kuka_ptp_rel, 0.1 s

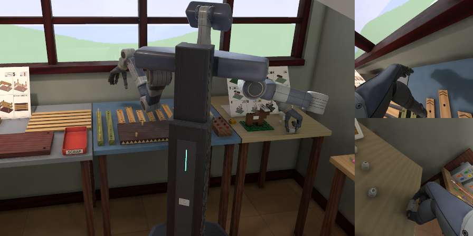R joints 67 74 -104 92 37 -84 103, 480 -430 18, 0 0 -100, 37 -93 0, 16, tips 15 25 125, 15 68 126, 6 43 74, -10 40 66, -22 39 60. L joints 34 48 16 90 -18 -98 3, 433 580 167, 0 0 -100, -50 -87 0, 96, tips 15 12 123, 21 -106 124, 4 -106 125, -13 -107 122, -28 -104 102. Torso joints 524. Base. Camera -1363 -300 804, 88 25 -39, 29 -96 3

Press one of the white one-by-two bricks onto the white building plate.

R: GRIP(1.1)
R: SET_thumb({thumb_x 0.7, thumb_y 8.4, thumb_z -2.7})
R: SET_index({index_x 1.8, index_y -7.1, index_z -2.7})
R: SET_middle({middle_x 0.0, middle_y 0.0, middle_z -2.1})
R: SET_ring({ring_x 0.0, ring_y 0.0, ring_z -2.1})
R: SET_little({little_x 0.9, little_y -0.1, little_z -2.0})
